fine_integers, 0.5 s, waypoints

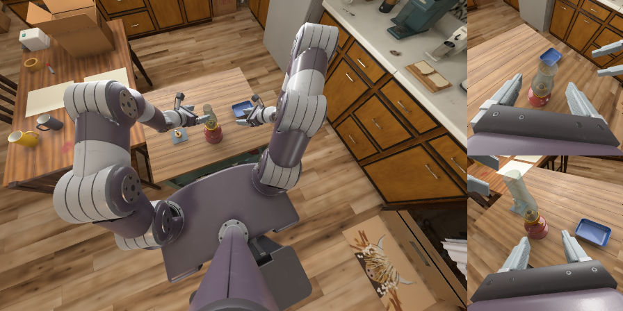R 411 -245 267, 61 46 -64, 61 -80 1, 64. L 486 -50 309, 41 -67 -62, -85 -53 0, 88. Base. Camera -6 -22 938, 33 -14 -93, -39 -92 0
41123,-24489,26733,-24941,-8483,-11639,6400,48639,-4953,30930,21860,-12105,10578,8800,0,0,0

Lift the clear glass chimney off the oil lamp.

43343,-23040,23001,-24891,-8499,-11329,6400,48674,-5061,30899,21844,-12070,10649,8800,-41,-40,-2
